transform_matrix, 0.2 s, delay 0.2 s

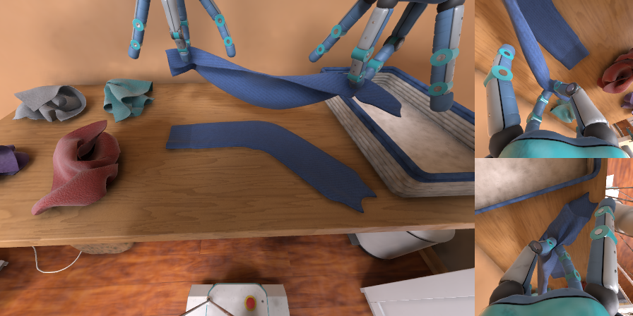R 385 -167 140, 0 1 -100, -54 84 0, 0, tips 0 -4 124, 83 0 119, 0 10 124, -83 0 119. L 474 87 141, -1 -1 -100, -100 -7 1, 0, tips 0 3 123, 76 0 121, 0 -11 123, -83 0 119. Base. Head 0 48. Camera 155 0 234, 67 0 -74, 0 -100 0
right matrix: -0.844 -0.536 0.003 0.385 -0.536 0.844 0.005 -0.167 -0.006 0.003 -1.000 0.140; gripper: 0.000; thumb: 0.000 -0.004 0.124; index: 0.083 0.000 0.119; middle: 0.000 0.010 0.124; ring: -0.083 0.000 0.119
left matrix: 0.074 -0.997 -0.005 0.474 -0.997 -0.074 -0.011 0.087 0.011 0.006 -1.000 0.141; gripper: 0.000; thumb: 0.000 0.003 0.123; index: 0.076 0.000 0.121; middle: 0.000 -0.011 0.123; ring: -0.083 0.000 0.119
base: 0.000 0.000 0.000
head: 0.001 0.838

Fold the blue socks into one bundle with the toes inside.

right matrix: -0.844 -0.536 0.004 0.385 -0.536 0.844 0.005 -0.167 -0.006 0.003 -1.000 0.136; thumb: 0.000 0.031 0.090; index: 0.085 0.000 0.117; middle: 0.000 -0.035 0.073; ring: -0.085 0.000 0.117
left matrix: 0.071 -0.997 -0.005 0.474 -0.997 -0.071 -0.013 0.087 0.012 0.006 -1.000 0.137; thumb: 0.000 -0.031 0.090; index: 0.075 0.000 0.122; middle: 0.000 0.033 0.075; ring: -0.085 0.000 0.117
head: 0.002 0.838
